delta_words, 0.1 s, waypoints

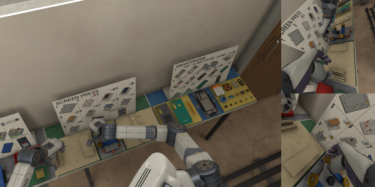R -130 1343 542, -1 100 0, -65 0 76, 20, tips 14 30 124, 23 65 125, 6 66 125, -10 42 56, -22 42 51. L -294 1286 407, 0 100 0, -52 0 -85, 26, tips 15 -26 124, 24 -68 125, 7 -67 125, -10 -41 66, -21 -39 59. Base. Camera 1404, 7 86 51, 100 -8 0

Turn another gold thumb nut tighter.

R right 1 away 2 cw 9 close 15t505534484i497481493m499481492r500500500l500500500 L down 1 ccw 1 open 1t500500500i500501500m500500500r500500500l500500500 B500499500
